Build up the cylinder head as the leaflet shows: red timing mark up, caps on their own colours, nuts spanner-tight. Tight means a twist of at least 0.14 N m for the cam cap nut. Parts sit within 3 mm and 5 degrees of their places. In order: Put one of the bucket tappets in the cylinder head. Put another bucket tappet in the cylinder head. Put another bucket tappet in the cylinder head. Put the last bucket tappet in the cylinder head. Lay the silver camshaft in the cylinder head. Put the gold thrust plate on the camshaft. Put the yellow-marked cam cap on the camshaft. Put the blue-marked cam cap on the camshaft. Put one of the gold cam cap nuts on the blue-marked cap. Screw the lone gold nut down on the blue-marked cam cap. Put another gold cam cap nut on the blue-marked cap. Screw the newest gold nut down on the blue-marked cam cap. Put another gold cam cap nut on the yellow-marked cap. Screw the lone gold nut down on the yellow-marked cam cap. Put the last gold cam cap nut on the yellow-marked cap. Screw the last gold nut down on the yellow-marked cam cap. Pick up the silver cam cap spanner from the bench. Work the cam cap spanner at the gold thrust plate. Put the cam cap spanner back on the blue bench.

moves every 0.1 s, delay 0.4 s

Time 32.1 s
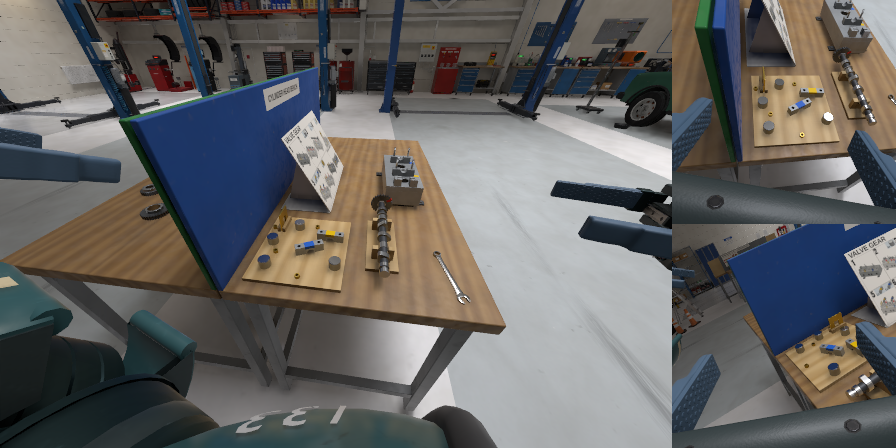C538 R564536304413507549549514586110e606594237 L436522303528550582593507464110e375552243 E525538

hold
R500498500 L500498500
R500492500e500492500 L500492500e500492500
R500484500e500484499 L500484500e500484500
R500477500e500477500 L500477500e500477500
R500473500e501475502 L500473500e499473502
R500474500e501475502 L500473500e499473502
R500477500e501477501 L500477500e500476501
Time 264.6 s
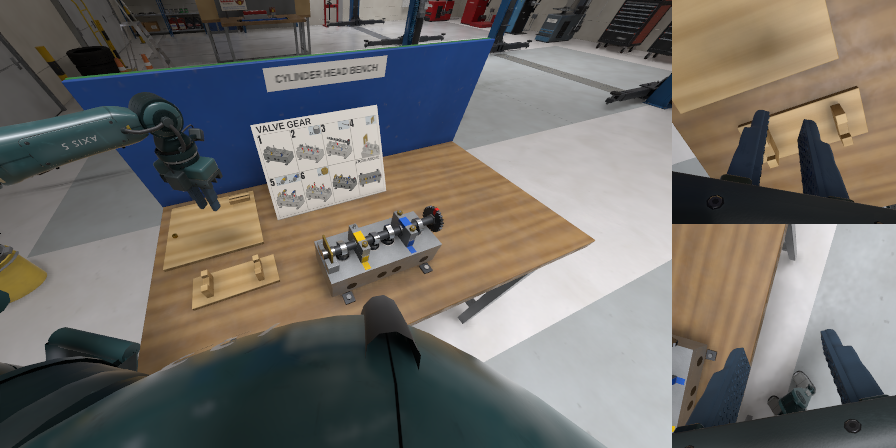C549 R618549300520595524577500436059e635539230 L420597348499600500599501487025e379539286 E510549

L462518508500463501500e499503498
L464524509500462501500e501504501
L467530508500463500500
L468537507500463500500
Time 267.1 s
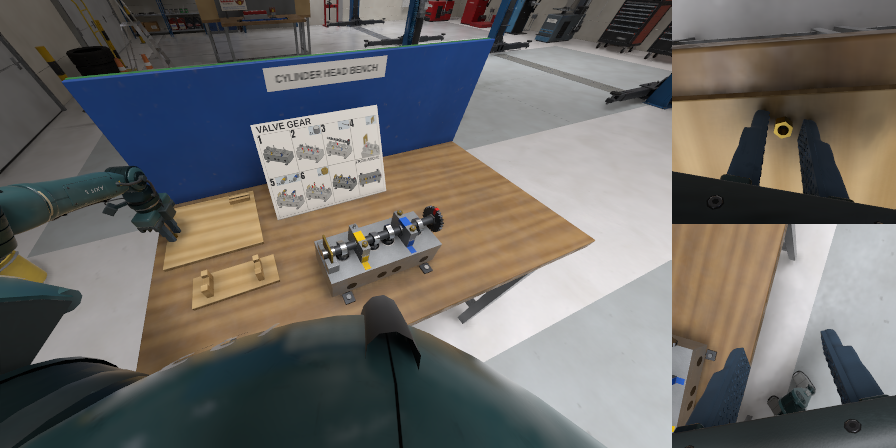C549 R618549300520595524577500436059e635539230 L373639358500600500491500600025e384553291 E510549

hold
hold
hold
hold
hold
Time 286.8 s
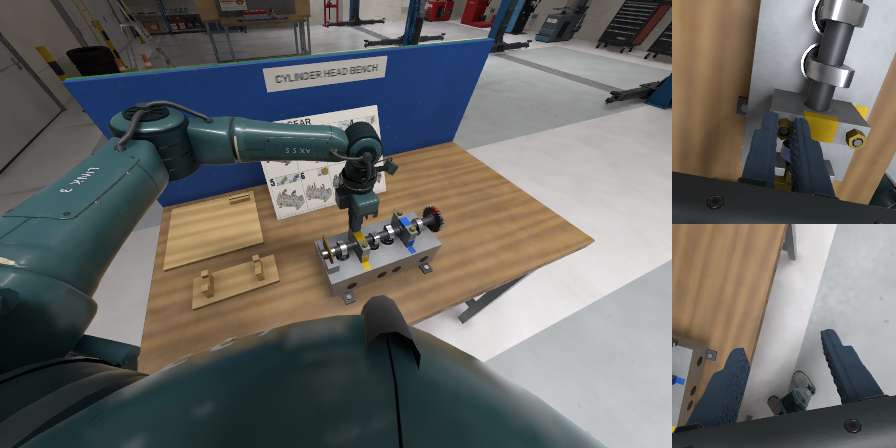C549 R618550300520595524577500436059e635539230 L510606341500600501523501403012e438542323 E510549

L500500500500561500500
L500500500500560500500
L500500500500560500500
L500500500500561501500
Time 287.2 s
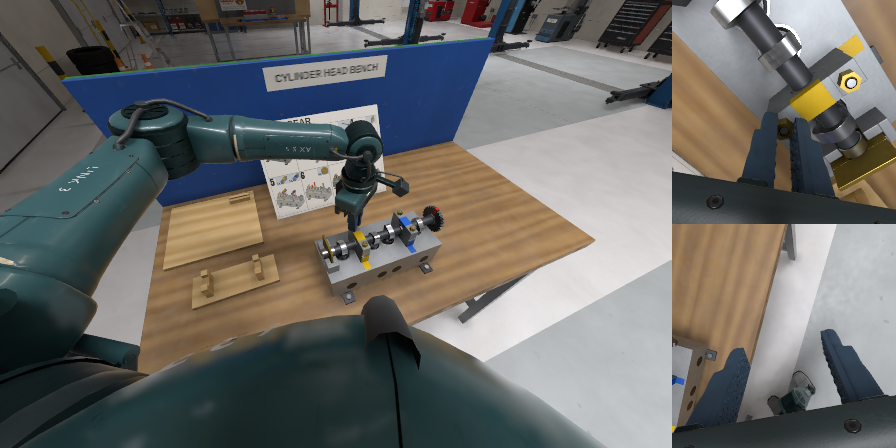C549 R618549300520595524577500436059e635539231 L510605341500600501440501420012e438541323 E510549

L500500500500560501500e501497500
L500500500500561500500
L500500500500561500500
L500500500500548500500
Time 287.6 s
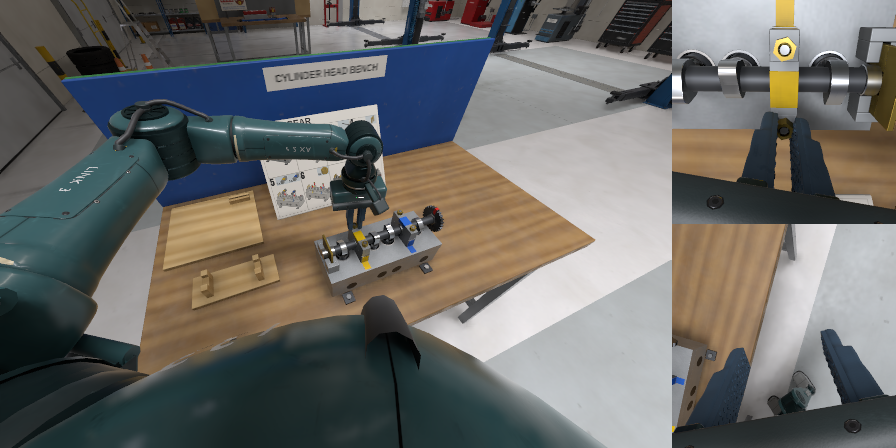C549 R618549300520595524577500436059e635539231 L510606341500600501400500494012e438541323 E510549

L500500500500524500500
hold
hold
L500500500500500500510
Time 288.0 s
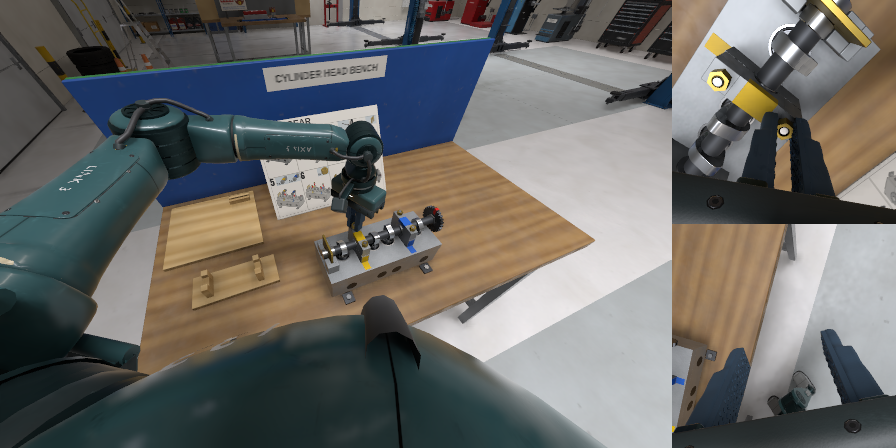C549 R618549300520595524577500436059e635539230 L510606341500600501431499572012e438541323 E510549

L500500500500500500509
hold
hold
L500500500500496500500
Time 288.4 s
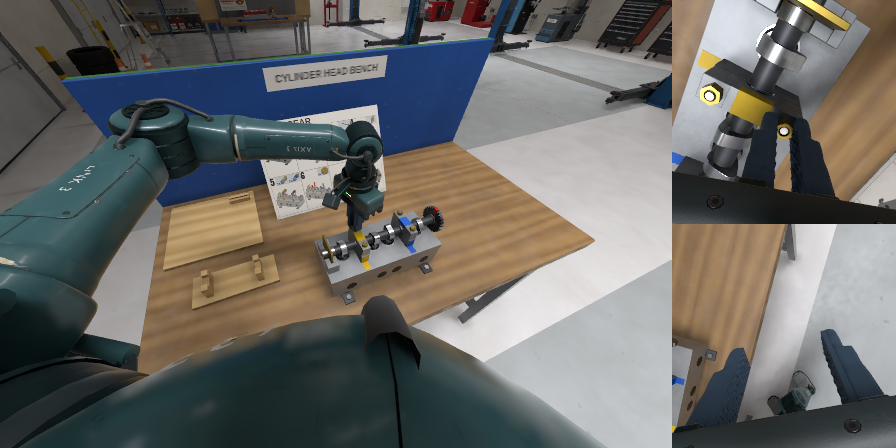C549 R618549300520595524577500436059e635539230 L510606341500600501440499580012e438541323 E510549

L500500500500476500500
L500500500500454500500
L500500500500442500500
L500500500500440500500e499496500
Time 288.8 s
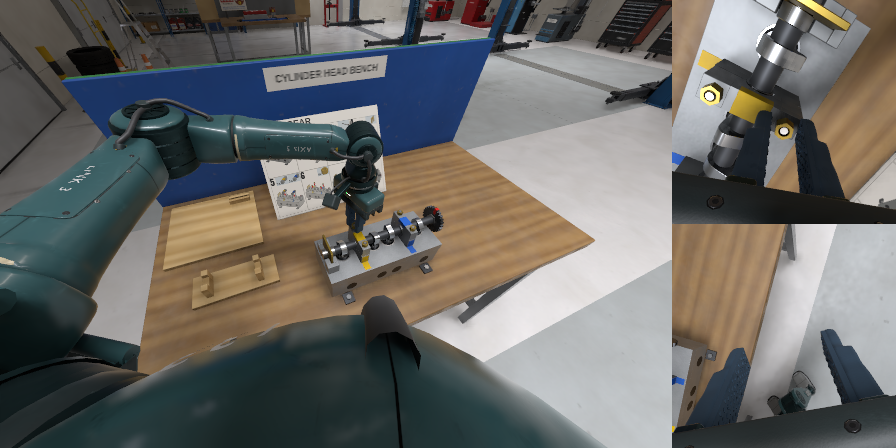C549 R618549300520595524577500436059e635539230 L510606341500600501439499579021e438541323 E510549

L500500499500439500500
L500499500500439500500
L500499500500439500500
L500500500500439500500
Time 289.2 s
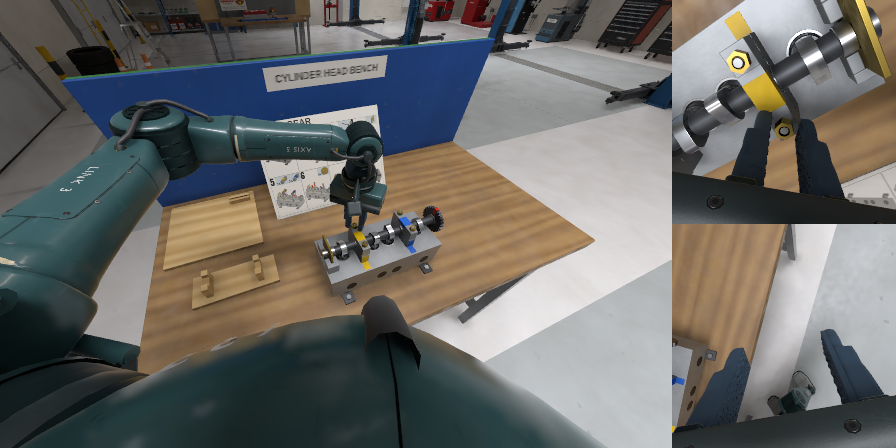C549 R618549300520595524577500436059e635539230 L510606341500600501401499516021e439540323 E510549

L500500500500440500500
L500500500501440500500
L500500500501440500500
L500500500500440499500
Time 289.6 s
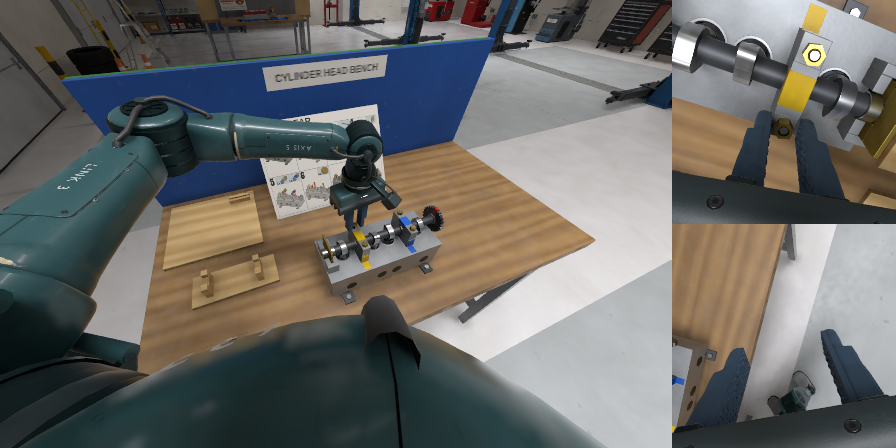C549 R618549300520595524577500436059e635539231 L510605341499600501418500443021e439540323 E510549

L500500500500439499500
L500500500500439500500
L500500500500440500500
L500500500500440500500
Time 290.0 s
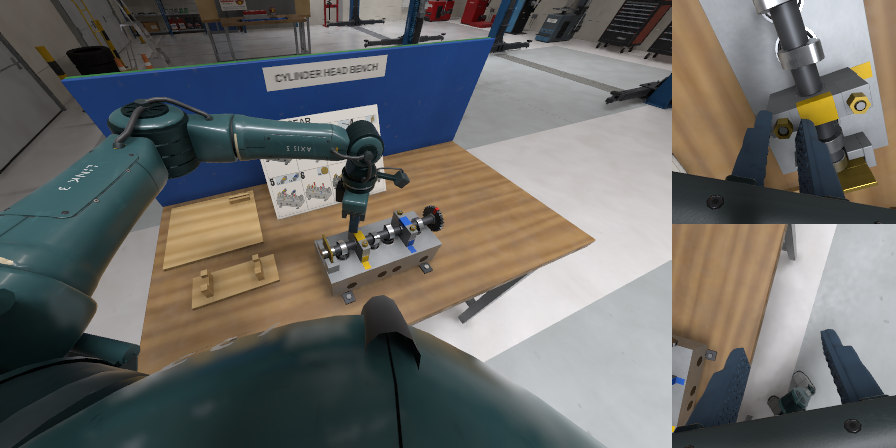C549 R618549300520595524577500436059e635539231 L510605341499600501491501400021e439540323 E510549

L500500500500440500500
L500500500500439500500e500497500
L500500500500440500500
L500499500500439500500
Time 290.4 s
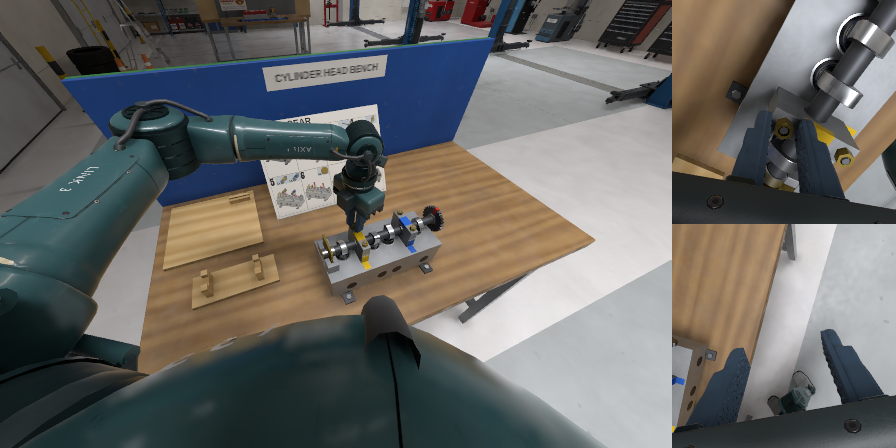C549 R618549300520595524577500436059e635539231 L510605341499600501570501429021e438541323 E510549

L500500500500439500500
L500500500500440500500
L500500500500440500500
L500500500500444500500
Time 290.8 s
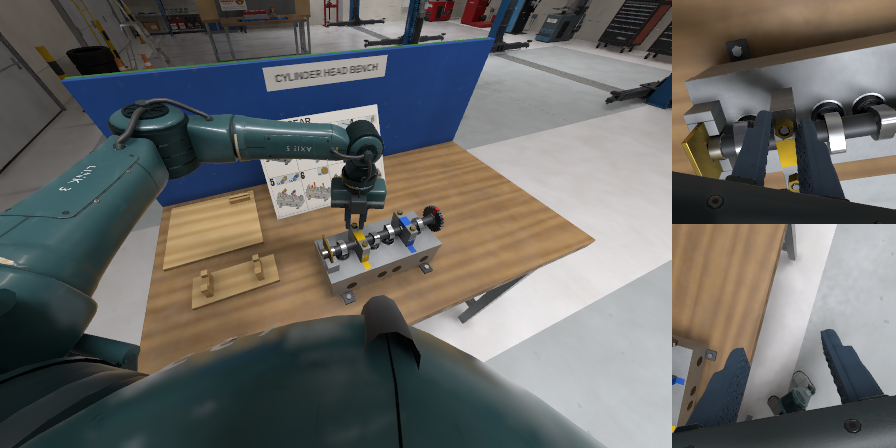C549 R618549300520595524577500436059e635539231 L510605341499600501600501509021e438541323 E510549

L500500500500463500500
hold
hold
L500500500500500500500
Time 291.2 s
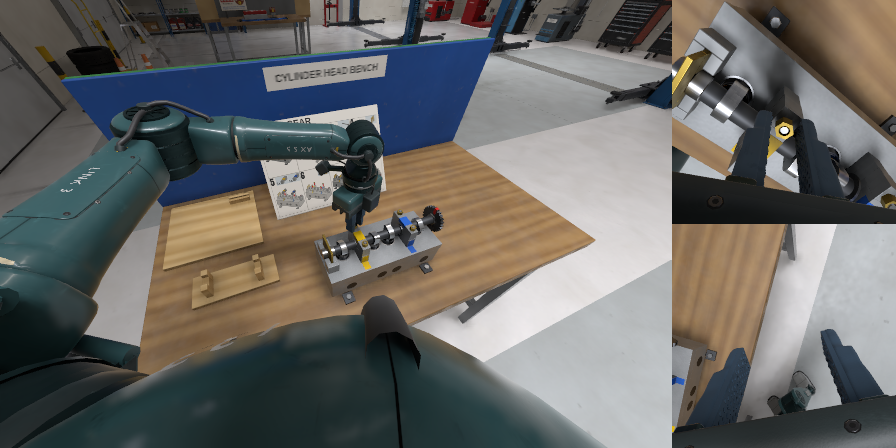C549 R618549300520595524577500436059e635539231 L510605341499600501558500581021e439541323 E510549

hold
hold
L500500500500500500479
hold
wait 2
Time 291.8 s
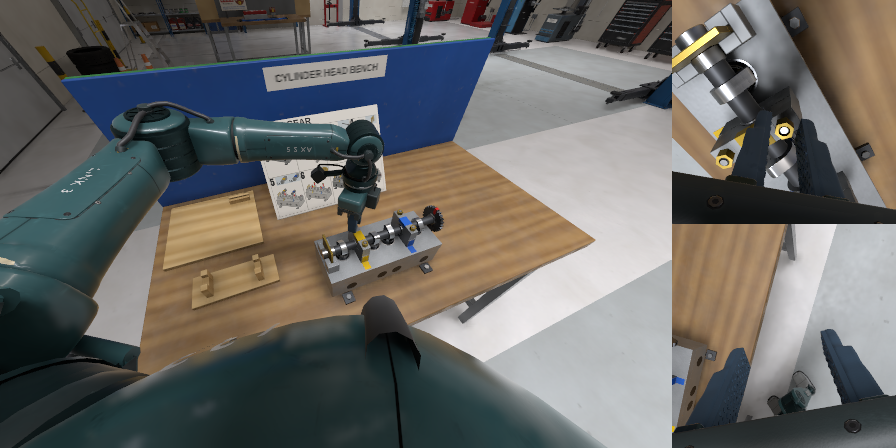C549 R618549300520595524577500436059e635539231 L510605341499600501539500592021e439542323 E510549

L500500500500504500500
L500500500500524500500
L500500500500547500500
L500500500500558500500
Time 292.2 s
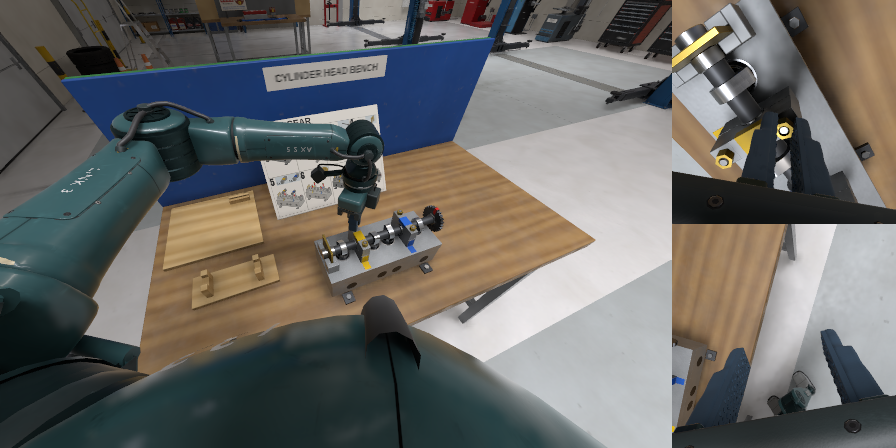C549 R618549300520595524577500436059e635539231 L510605341499600501539500592012e438542323 E510549

L500500500500560500500
L500500500500560500500
L500500500500560500500
L500500500500561500500e499495500
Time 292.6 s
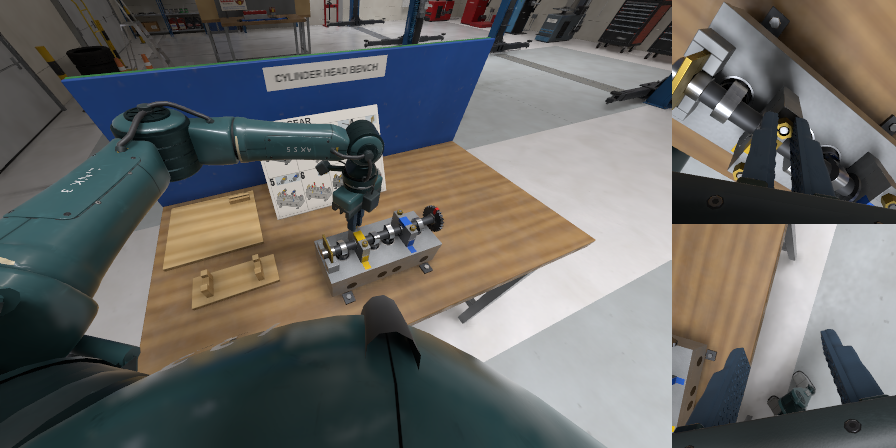C549 R618549300520595524577500436059e635539231 L510605341499600501575500567012e439542323 E510549

L500500500500561500500
L500500500500560500500
L500500500500561500500
L500500500500560500500
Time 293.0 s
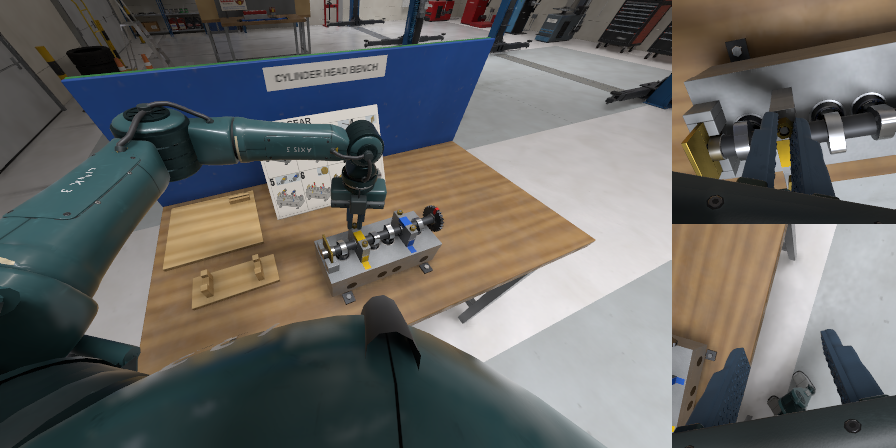C549 R618549300520595524577500436059e635539231 L510605341499600501599501486012e438542323 E510549

L500500500500560500500
L500500500500560500500
L500500500500560500500
L500500500500560500500
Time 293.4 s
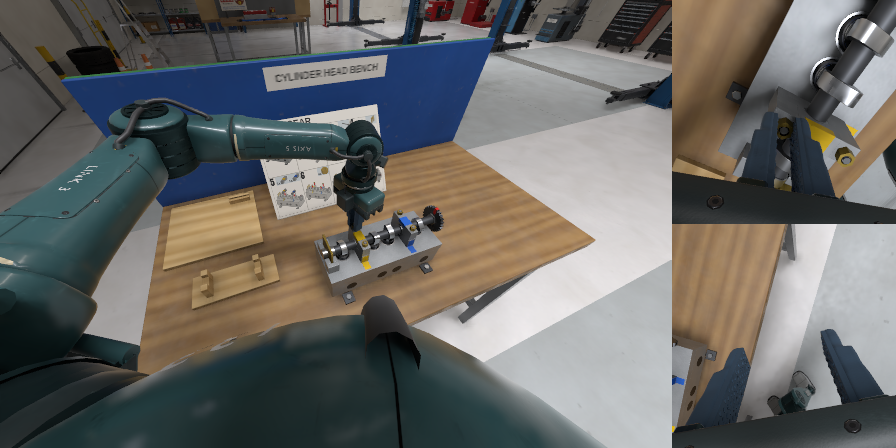C549 R618549300520595524577500436059e635539231 L510605341500600501553501415012e438541323 E510549

L500500500500561500500
L500500500500561500500
L500500500500561501500
L500500500500561500500
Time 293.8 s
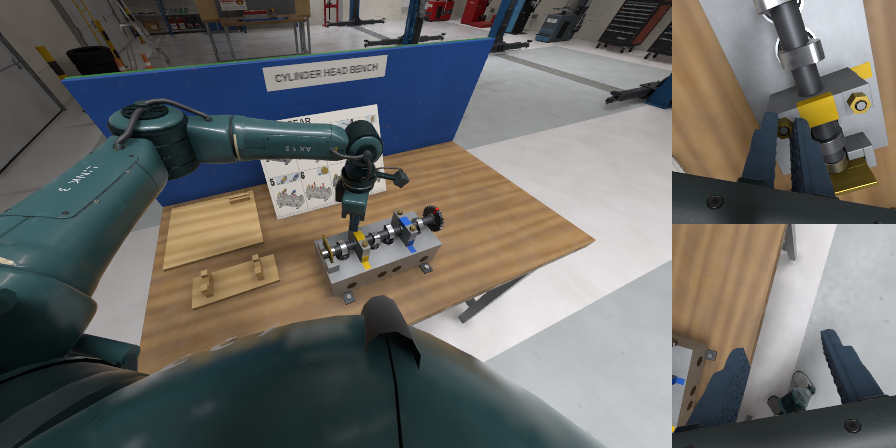C549 R618549300520595524577500436059e635539231 L510605341500600501469501405012e438541323 E510549

L500500500500560500500e500497500
L500500500500560500500
L500500500500560500500
L500500500500560500500
